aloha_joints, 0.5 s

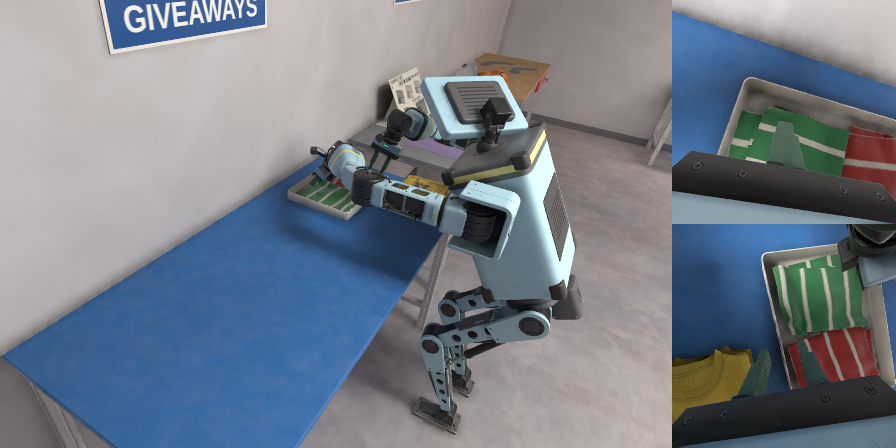R joints 114 33 -68 106 82 -90 -22, 532 -87 948, 21 28 -94, 98 1 22, 39. L joints 120 6 -95 58 62 -64 -117, 743 36 869, 58 -2 -82, 5 -100 5, 0. Torso joints 342. Base. Camera -57 1329 1694, 39 -74 -56, -86 -51 8
[2.097, 0.113, -1.649, 1.011, 1.080, -1.118, -2.039, 0.00, 1.985, 0.579, -1.185, 1.850, 1.437, -1.563, -0.385, 0.35, 0.342, 0.000, 0.000, 0.000]

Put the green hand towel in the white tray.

[2.075, 0.069, -1.652, 0.895, 1.097, -1.051, -2.219, 0.00, 1.985, 0.579, -1.185, 1.850, 1.437, -1.563, -0.385, 0.35, 0.342, 0.000, 0.000, 0.000]
